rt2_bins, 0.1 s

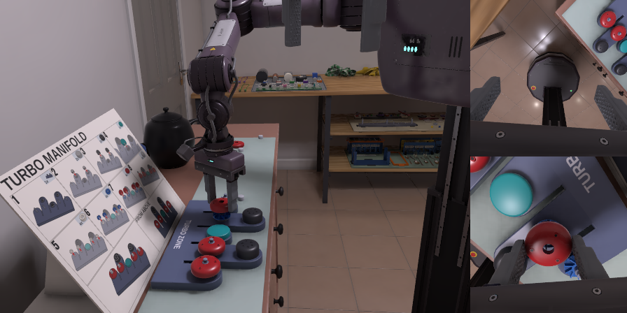R 459 -264 66, 0 0 -100, 25 -97 0, 53. L 506 87 436, 0 0 -100, 0 -100 0, 110. Camera 861 425 475, -51 -79 -35, -83 56 -5

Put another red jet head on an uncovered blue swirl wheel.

0 128 128 128 128 128 128 145 128 128 128 128 128 128 0
